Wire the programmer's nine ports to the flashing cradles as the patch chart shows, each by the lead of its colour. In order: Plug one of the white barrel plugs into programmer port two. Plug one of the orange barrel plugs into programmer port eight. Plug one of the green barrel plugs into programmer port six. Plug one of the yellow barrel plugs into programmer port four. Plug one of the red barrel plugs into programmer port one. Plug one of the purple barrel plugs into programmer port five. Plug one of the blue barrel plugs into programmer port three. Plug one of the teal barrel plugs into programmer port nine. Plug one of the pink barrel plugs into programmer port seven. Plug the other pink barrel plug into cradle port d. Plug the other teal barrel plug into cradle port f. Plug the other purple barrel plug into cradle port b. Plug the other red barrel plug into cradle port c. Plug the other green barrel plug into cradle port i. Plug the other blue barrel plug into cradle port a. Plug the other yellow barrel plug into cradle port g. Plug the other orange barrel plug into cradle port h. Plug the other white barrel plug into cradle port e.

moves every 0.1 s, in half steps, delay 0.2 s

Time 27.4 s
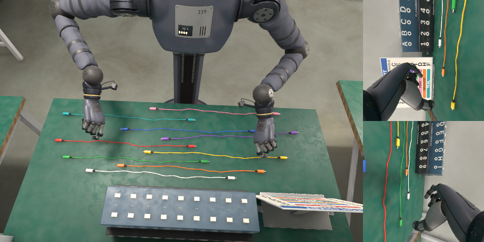C561 R412711357445572458561500420043t515504623i515580613m506544574r490540566l479539559e384654463 L588715339560572464552500586043t515496623i515420613m506456574r490460566l478461559e623684438

Rt501511493i501495500 L431522452499466501500t501489493i501505500
Rt502511497i501495500 L431522452500466500500t502491497i501505500
Rt502511499i501496500 L435524453500468500500t502489499i501505500e404516431
Rt500502499i501495498m500500499r500500499 L441522459500474500500t500498499i501505498m500500499r500500499e435498426
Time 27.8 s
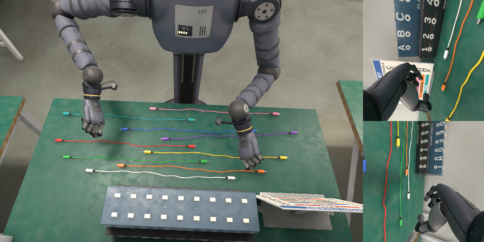C561 R411711357445572458561500420023t516518607i517569608m506544574r490540566l479539559e384654463 L574720329566572481527500596023t516482607i517431608m506456574r490460566l478461559e596700423

Rt499497500i500498500m500500501r499500500 L455518468499482499500t499503500i500502500m501500500r500500501e466488436
Rt499500500m500500501r500500501 L468512477499488501500t499500500r500500501e482486451
Rt500503500m500500501r500500501 L486508488499494501500t500497500m500500501e493492474
Rt501504500 Lt501496500
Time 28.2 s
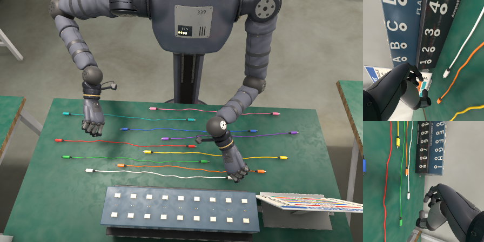C561 R411711357445572458561500420014t517525606i518564607m506544574r490540566l479539559e384654463 L561724321569572495508500600014t517475606i518436607m506456574r490460566l478461559e581700408

Rt501503499i501496499m500500499r500500499 L501500501500500500500t501497499i501503499r500500499
Rt501510496i502489495m500500497r500500497l500500498 Lt501491497i501510496m500500497r500500497l501500498
Rt500502499i500498499m500500499r500500499l500499500 L499502501t500498499i500502499m500500499r500500499l501500500
Rt500499501i499504501m500500501r500500501l500500501 L492516500t500500501i499497501m500500501r500500501
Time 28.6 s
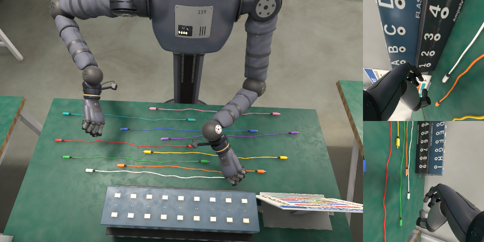C561 R411711357445572458561500420011t517528606i518564608m506543575r490540566l479539559e384654463 L559725320569572497505500600011t517472606i518436608m506456574r490460566l478461559e580699405

L484532501m500500502
L482546501500502500500
L483550499
L489546500500502500500
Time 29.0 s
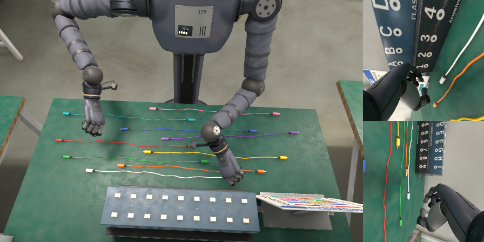C561 R411711357445572458561500420008t517530606i518563607m506543574r490540566l479539560e384654463 L558729320569572497505500600008t517470606i518437607m506456574r490460566l479461559e579700405

L494536500
L499532501
L499530501
L499526501
